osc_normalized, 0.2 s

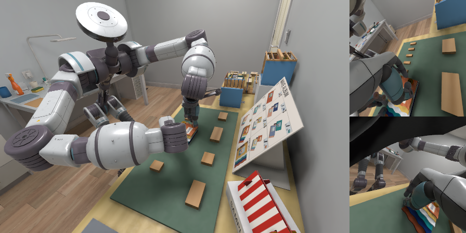R 645 -123 37, -30 30 -91, -63 65 42, 4, tips 22 46 154, 29 71 155, 6 70 154. L 708 1 58, 8 -5 -100, 78 -62 9, 8, tips 25 -38 133, 27 -76 136, 9 -56 80. Camera 1048 -542 506, -54 65 -53, 80 60 -7

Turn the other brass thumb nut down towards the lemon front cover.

[0.000, 0.000, 0.000, 0.000, 0.000, 0.000, 0.93, 0.000, 0.000, 0.000, 0.000, 0.000, 0.000, 0.000, 0.000, 0.000, -0.006, -0.005, 0.012, -0.028, -0.057, 0.609, 0.68, 0.000, 0.039, 0.006, -0.004, -0.041, -0.003, 0.000, 0.008, 0.041]
